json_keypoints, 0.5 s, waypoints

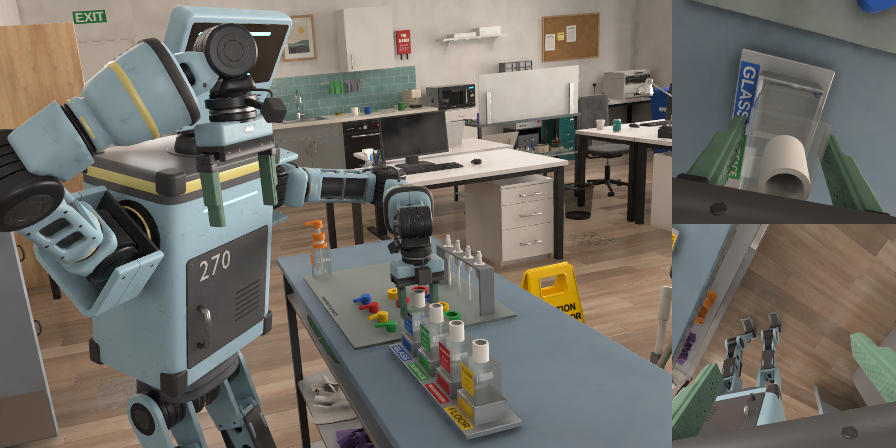R 361 -269 1335, 0 0 -100, 0 -100 0, 110. L 389 268 961, -1 0 -100, 71 71 0, 62. Base. Camera 886 -922 1515, -49 84 -25, 87 48 -9
{"right": {"points": [360.7, -268.8, 1454.8, 361.1, -203.7, 1334.8, 360.9, -333.7, 1334.8]}, "left": {"points": [389.5, 268.1, 1081.2, 417.9, 297.4, 961.1, 359.7, 239.3, 961.3]}, "base": [0.0, 0.0, 0.000]}

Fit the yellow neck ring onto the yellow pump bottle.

{"right": {"points": [361.1, -268.2, 1454.6, 361.4, -203.2, 1334.6, 361.2, -333.2, 1334.5]}, "left": {"points": [384.9, 291.8, 1134.3, 418.6, 315.1, 1014.2, 350.3, 269.2, 1014.4]}}
